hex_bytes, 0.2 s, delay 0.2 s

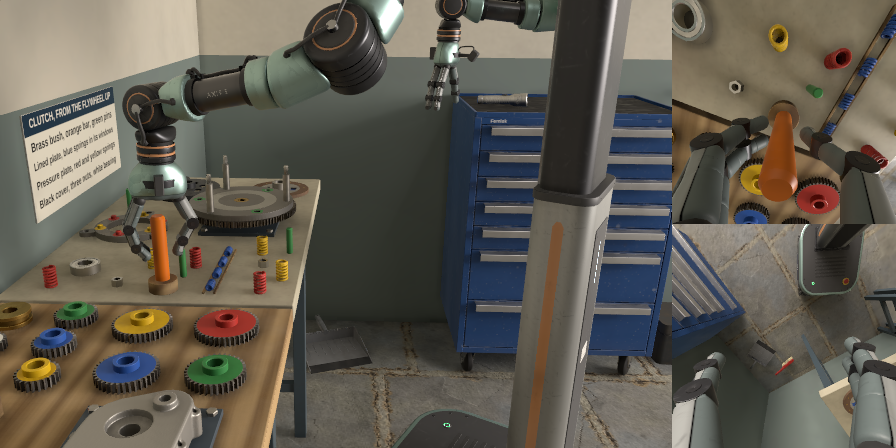R 282 227 1651, 0 100 0, -54 0 -84, 126, tips 0 -75 146, 12 74 147, -12 74 147. L -286 380 979, -3 100 -1, 95 3 31, 34, tips 0 26 146, 12 -25 146, -12 -25 147. Base. Camera 455, 0 32 95, 100 -1 0

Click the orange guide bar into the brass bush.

800800800800800800000800800800800800800800800800800800800800800800D8F8007D9800800820800800837800800800800
